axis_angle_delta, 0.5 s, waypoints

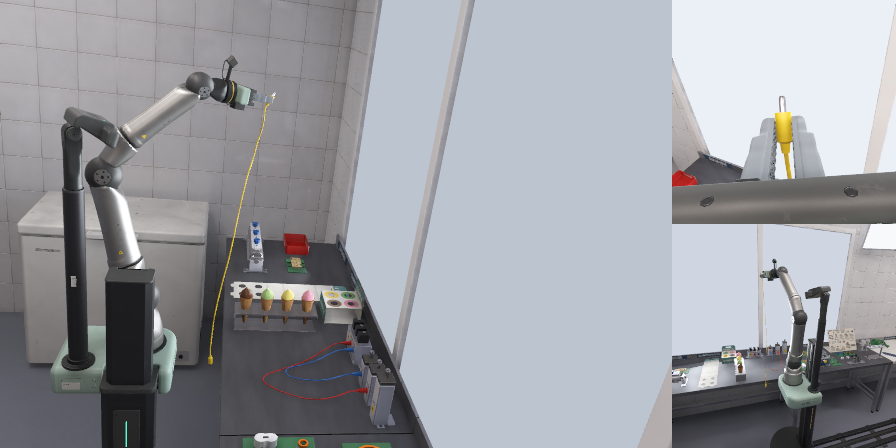R 215 -338 916, 46 -88 -14, -89 -47 0, 12. Base. Camera -1538 -220 1188, 92 -20 -35, -16 -98 13

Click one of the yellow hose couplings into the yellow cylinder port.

position: 1.5 0.3 3.8; rotation: -0.80 -0.43 0.41 5.1; gripper: 0.0
base: 0.0 0.0 0.0
